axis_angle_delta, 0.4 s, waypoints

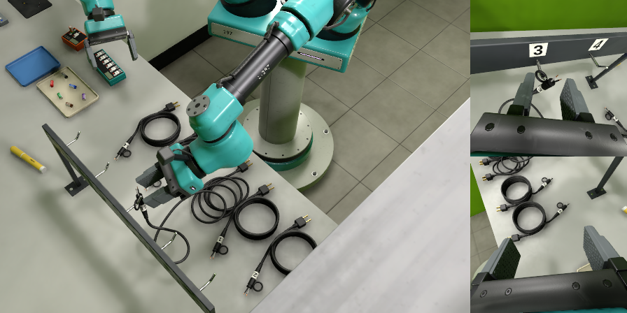R 568 -299 178, 59 53 -61, 72 -68 11, 94. L 894 -15 224, 65 -64 -41, -71 -71 0, 40. Camera 1260 330 1067, -50 -22 -84, -38 92 -1

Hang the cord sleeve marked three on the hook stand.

left position: -1.5 1.2 1.3; gripper: 8.0
